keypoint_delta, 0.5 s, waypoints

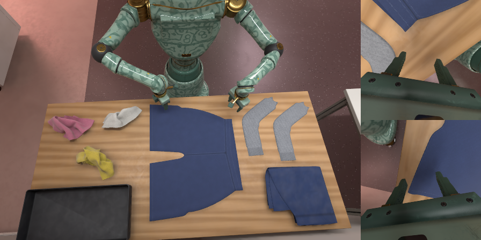R -107 1052 514, 1 100 -1, 56 -1 -83, 67. L 303 1040 496, -1 100 1, -57 -1 82, 67. Base. Camera 1108, 0 93 36, 100 0 0

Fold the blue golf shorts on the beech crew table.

R430499492543500500455501500 L486514421546500498458498498
